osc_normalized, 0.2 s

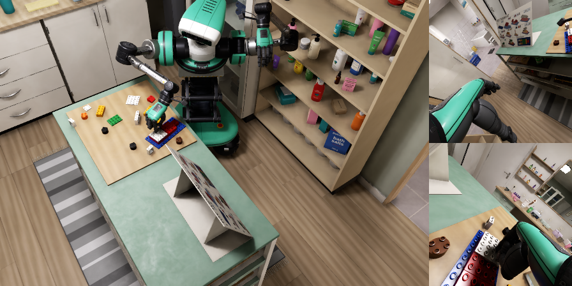R 666 -232 53, 19 -15 -97, 71 -66 24, 0, tips 21 44 80, 17 50 125, 6 44 74, -10 40 66, -22 39 60. L 419 280 279, 1 0 -100, -100 0 -1, 96, tips 15 12 123, 21 -106 124, 4 -106 125, -13 -107 122, -28 -104 102. Base. Camera 1857 -52 1412, -63 5 -78, 7 100 1

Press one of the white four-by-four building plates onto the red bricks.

[-0.001, 0.002, 0.141, 0.000, 0.000, 0.000, 1.00, 0.000, 0.000, 0.000, 0.000, 0.000, 0.000, 0.000, 0.000, 0.000, 0.000, 0.000, 0.000, 0.000, 0.000, 0.000, 0.000, 0.000, 0.000, 0.000, 0.000, 0.000, -1.00, 0.000, 0.000, 0.000, 0.000, 0.000, 0.000, 0.000, 0.000, 0.000, 0.000, 0.000, 0.000, 0.000, 0.000, 0.000, 0.000, 0.000, 0.000]
